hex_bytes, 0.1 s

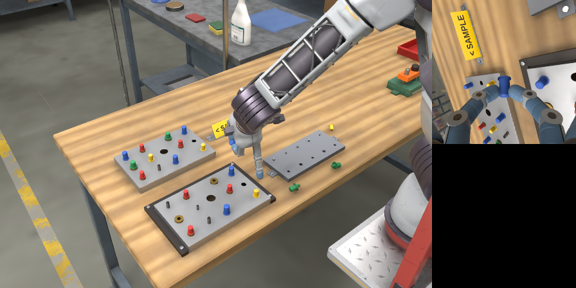R 52 634 818, -8 79 61, 26 60 -75, 126, tips 18 -104 128, 18 105 127, -18 13 147, -18 -13 148. Camera 757, -1 62 78, 100 2 0

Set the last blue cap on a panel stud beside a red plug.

70C8427DC7D568180B000800800800800800800800800800800800800
